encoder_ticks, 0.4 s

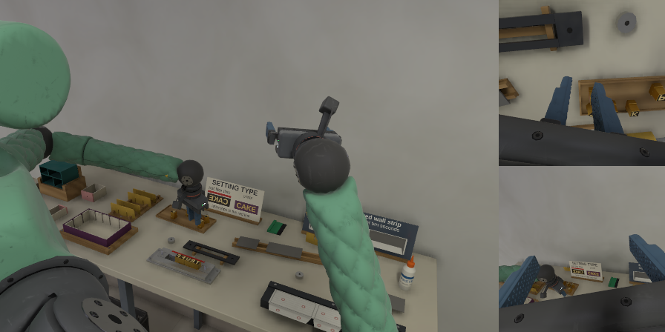R joints 45 25 -15 141 -126 72 22, 618 -66 592, 64 77 -7, 76 -64 -5, 110. L joints 62 67 -78 115 -117 81 55, 682 409 97, 14 11 -98, -10 99 10, 25. Torso joints 766. Camera 24 -533 859, 63 65 -43, 73 -68 4
2558,2337,1875,3650,610,2871,2301,110,2756,2811,1155,3360,720,2972,2678,25,766

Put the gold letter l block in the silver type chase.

2558,2337,1875,3651,610,2871,2301,110,2739,2784,1210,3254,788,2984,2942,25,766
